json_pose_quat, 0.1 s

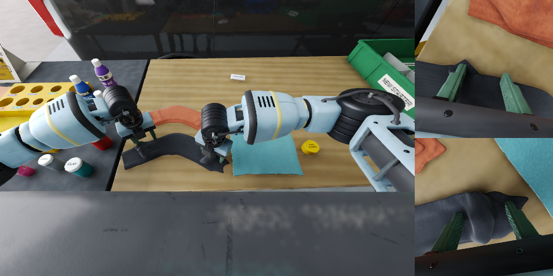R 404 -21 16, 3 -2 -100, -50 -87 0, 64. L 469 243 17, 3 1 -100, 47 -88 0, 54. Base. Head 0 58. Camera 162 0 519, 53 0 -85, 0 -100 0
{"right": {"position": [0.404, -0.021, 0.016], "rotation": [0.003, 0.966, -0.259, 0.019], "gripper": 0.064}, "left": {"position": [0.469, 0.243, 0.017], "rotation": [0.003, -0.970, -0.242, -0.016], "gripper": 0.054}, "base": [0.000, 0.000, 0.000], "head": [0.002, 1.010]}

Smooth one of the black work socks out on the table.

{"right": {"position": [0.402, -0.025, 0.013], "rotation": [0.007, 0.966, -0.258, 0.018], "gripper": 0.067}, "left": {"position": [0.466, 0.250, 0.012], "rotation": [0.003, -0.970, -0.242, -0.015], "gripper": 0.058}}
